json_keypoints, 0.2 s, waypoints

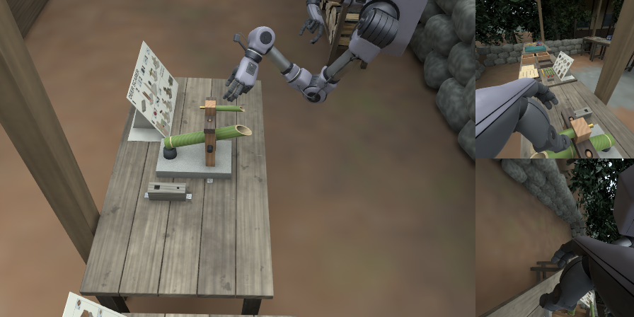R 282 -223 340, 33 45 -83, -83 56 -3, 63, tips 15 8 124, 24 86 125, 5 86 126, -11 40 66, -27 38 60. L 488 370 421, 51 15 -85, 29 -96 0, 61, tips 15 -9 124, 24 -85 125, 5 -84 125, -11 -40 66, -27 -37 59. Base. Camera 178 1412 1327, 15 -63 -76, -96 -29 5
{"right": {"points": [241.7, -276.6, 440.1, 315.6, -246.3, 341.5, 247.4, -200.0, 339.1], "thumb": [14.8, 8.1, 124.4], "index": [24.0, 85.5, 125.5], "middle": [5.0, 85.6, 125.8], "ring": [-11.3, 40.1, 65.9], "little": [-27.0, 37.6, 59.6]}, "left": {"points": [426.5, 351.4, 522.8, 499.4, 331.2, 421.3, 476.2, 408.5, 421.4], "thumb": [15.1, -8.8, 124.2], "index": [23.9, -84.5, 125.4], "middle": [5.0, -84.4, 125.3], "ring": [-11.3, -40.3, 65.8], "little": [-27.0, -37.3, 59.5]}, "base": [0.0, 0.0, 0.000]}

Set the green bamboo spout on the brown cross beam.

{"done": true}
